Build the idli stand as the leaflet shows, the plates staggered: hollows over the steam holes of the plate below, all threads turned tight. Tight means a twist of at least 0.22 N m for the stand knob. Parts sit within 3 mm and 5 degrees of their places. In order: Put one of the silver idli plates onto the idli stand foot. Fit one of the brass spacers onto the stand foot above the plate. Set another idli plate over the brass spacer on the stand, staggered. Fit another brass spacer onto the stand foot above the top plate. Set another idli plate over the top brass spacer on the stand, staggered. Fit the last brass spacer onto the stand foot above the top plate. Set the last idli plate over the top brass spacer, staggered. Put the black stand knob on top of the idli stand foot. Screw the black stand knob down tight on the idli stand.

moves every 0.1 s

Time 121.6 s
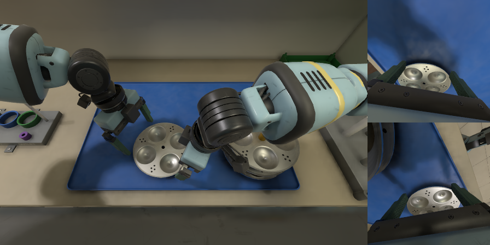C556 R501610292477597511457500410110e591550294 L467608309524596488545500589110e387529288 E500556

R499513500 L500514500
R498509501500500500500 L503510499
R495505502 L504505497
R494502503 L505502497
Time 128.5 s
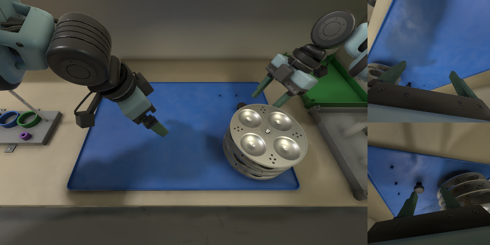C556 R556600329461590484539500408058e622549271 L478588313528594519444500583110e393511286 E500556

R472511515500490501500 L467505507501485500500e474511487
R479508510500493501500 L475503505501489500500e479512490
R486505505500496500500 L483503503500492500500e485510493
R494503502 L492502501e493506497
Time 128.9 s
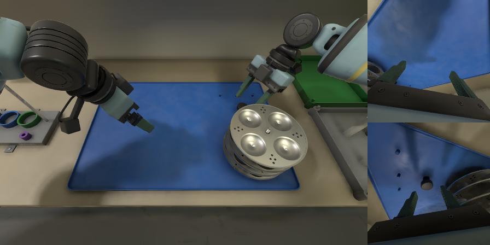C556 R548603333462590479547500412058e613551280 L468590315525594523432500573110e384516282 E500556

R499501501500500500500 L498500500500499500500
hold
hold
R500507500
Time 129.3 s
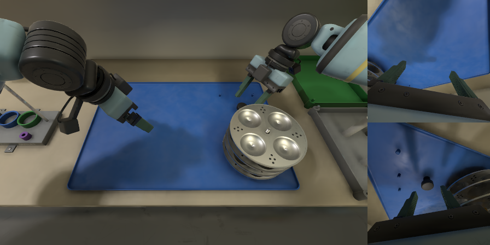C556 R548604333462590479547500412058e613552280 L468590315525594523431500573110e383516281 E500556

R499515500
R499517500
R499514501
R500508500
